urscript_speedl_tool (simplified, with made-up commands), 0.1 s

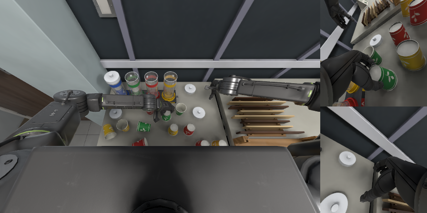R 301 525 362, 0 100 0, 30 0 95, 74, tips 13 -4 105, 17 83 105, 3 83 105, -11 84 102, -23 83 88. L 42 614 265, 0 100 0, -93 0 -37, 44, tips 13 -11 104, 18 -67 105, 3 -68 105, -10 -62 102, -23 -64 92. Base. Head 0 63. Camera 648, 0 89 45, 100 0 0

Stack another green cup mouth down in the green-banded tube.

right: speedl(in_tool([0.000, 0.000, 0.000, 0.00, 0.00, 0.00]), a=5)
right: rq_move(19)
right: set_thumb([0.000, 0.000, 0.000])
right: set_index([0.000, 0.000, 0.000])
right: set_middle([0.000, 0.000, 0.000])
right: set_ring([0.000, 0.000, 0.000])
right: set_little([0.000, 0.000, 0.000])
left: speedl(in_tool([-0.011, 0.070, -0.200, 0.00, -0.01, 0.15]), a=5)
left: rq_move(162)
left: set_thumb([0.000, 0.000, 0.000])
left: set_index([0.000, 0.000, 0.000])
left: set_middle([0.000, 0.000, 0.000])
left: set_ring([0.000, 0.000, 0.000])
left: set_little([0.000, 0.000, 0.000])
set_base([0.000, 0.000, 0.00])
set_head([0.00, 0.00])
